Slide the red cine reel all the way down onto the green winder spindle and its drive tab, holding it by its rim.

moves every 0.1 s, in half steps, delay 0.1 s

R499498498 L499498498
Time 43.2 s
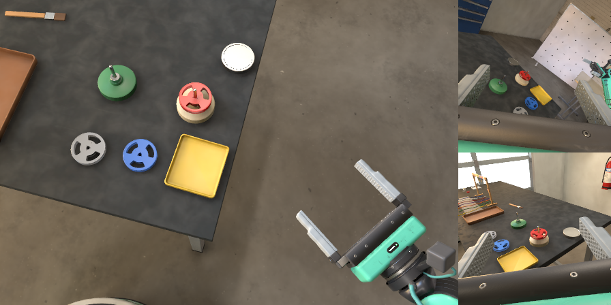C570 R545644290438507578577489563110e543692177 L356629341595507532532460414110e307690258

R485512515497502499500
R462532544490504496500
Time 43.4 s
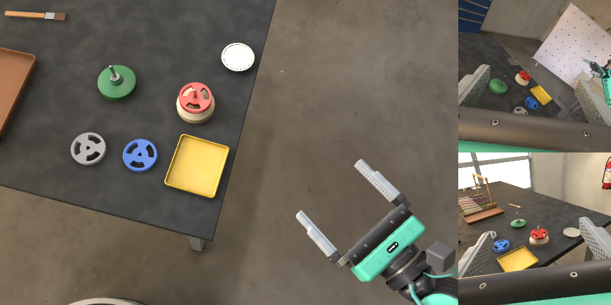C570 R545645290438507578577489563110e543692177 L356629341595507532532460414110e307690258

R446544566485506495500
R439548571484508494500
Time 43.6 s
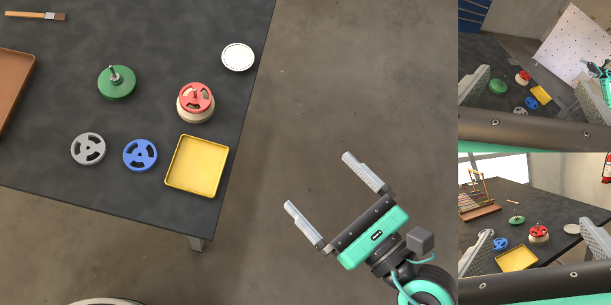C570 R539649296439512578578490562110e543692179 L356629341595507532532460414110e307690258

R439548571484508494500e483506542
R440548569484508494500e481506547
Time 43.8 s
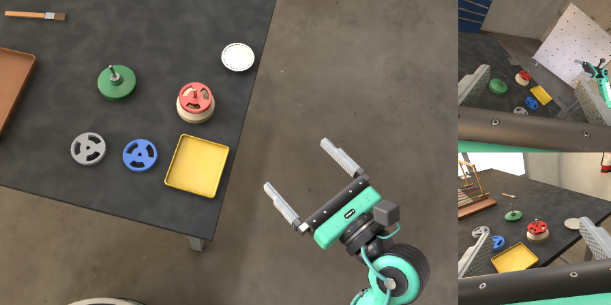C570 R535653302441516579579492561110e542692182 L356629341595507532532460414110e307690258

R441548571484508494500e481504552 L500498496
R443548570484508494500e479502552
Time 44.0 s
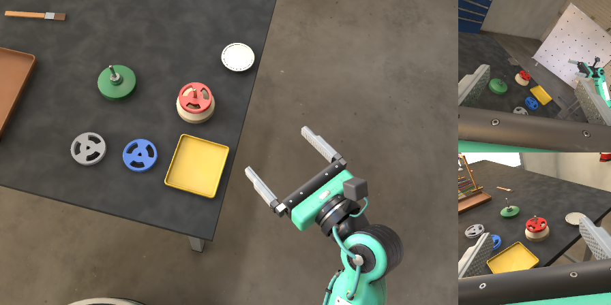C570 R526660312444524580581494558110e539693187 L356629341595507532532460414110e307690258

R441548571484508494500e476500556
R441548571484508494500e473500559
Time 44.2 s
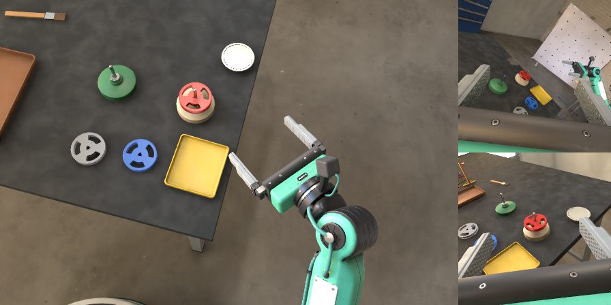C570 R520665320447530580582495557110e537693193 L356629341595507532532460414110e307690257

R441548571484508494500e469500561
R442548568484508494500e466498562
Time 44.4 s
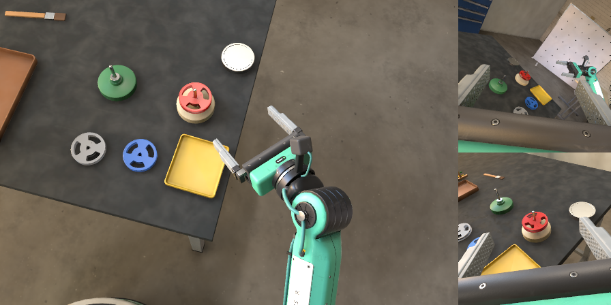C570 R514670327450536579584496554110e534693199 L356629341595507532532460414110e307690257

R442548568484508494500
R441548571484508494500
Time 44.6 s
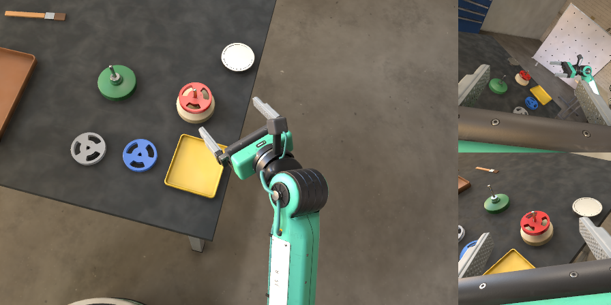C570 R507676335453542578585498552110e531693206 L356629341595507532532460414110e307690257

R441548571484508494500
R443548570484510494500
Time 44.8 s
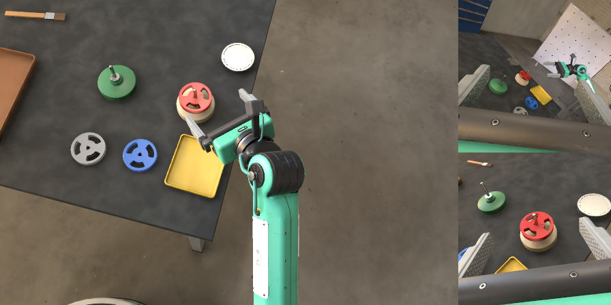C570 R502680341456546577586498551110e527692212 L356629341595507532532460414110e307690257

R447544564485508495500
R452540555487506495500
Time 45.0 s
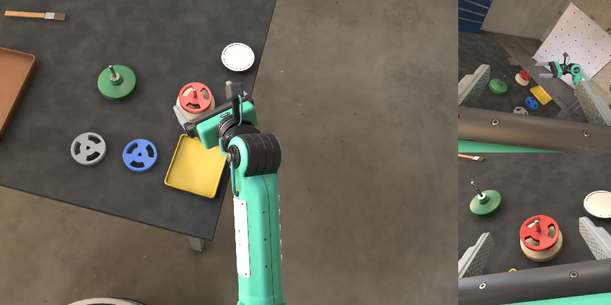C570 R494687351460552575588499547110e522690219 L356629341595507532532460414110e307690257

R468526537491506495500e463488542
R487510514
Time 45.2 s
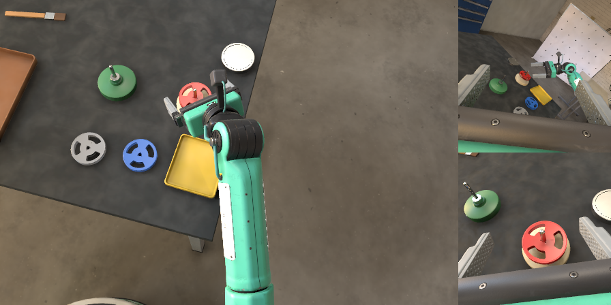C570 R489691356462557573589500546110e518689225 L356629341595507532532460414110e307690257

hold
hold
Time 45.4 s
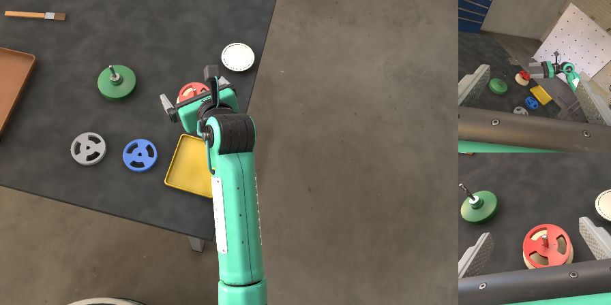C570 R488691357464557573589500545110e515688228 L356629341595507532532460414110e307690257

R501498497
hold
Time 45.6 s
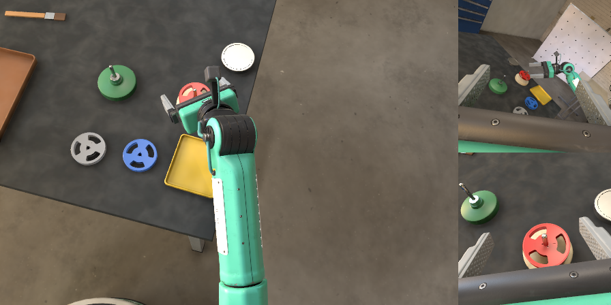C570 R489691357464557573589500545110e515688227 L356629341595507532532460414110e307690257

hold
R501496497
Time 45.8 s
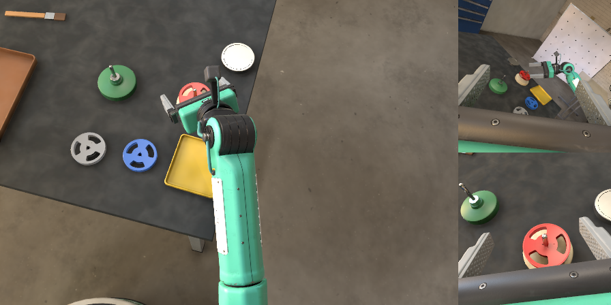C570 R489691357464557573589500545110e515688227 L356629341595507532532460414110e307690257

hold
hold
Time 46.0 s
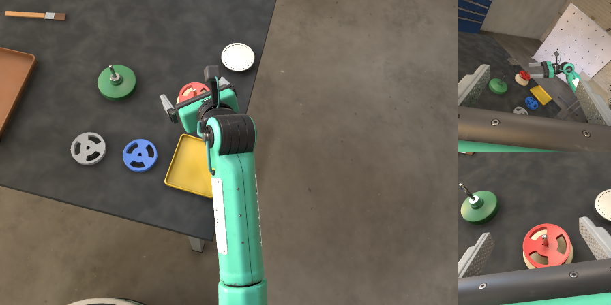C570 R489691357464557573589500545110e515688228 L356629341595507532532460414110e307690257

R501500497500496500493
R505512502497484499500
